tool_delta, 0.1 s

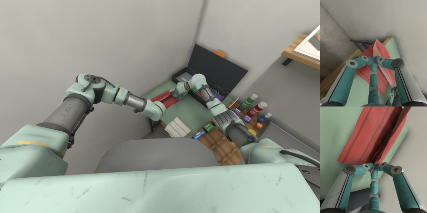R 91 643 545, -56 79 26, -51 -57 64, 0, tips 0 -8 144, 6 6 143, -5 5 142. L -78 639 406, -25 79 56, -53 -59 61, 0, tips 0 9 145, 5 -5 144, -5 -3 144. Base. Head -3 56. Camera 1492, 0 83 55, 100 0 0

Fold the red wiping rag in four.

R500486499496501500519t500520487i476484479m522486481 L501484500496499500526t500477485i474517476m526515477 B500500500
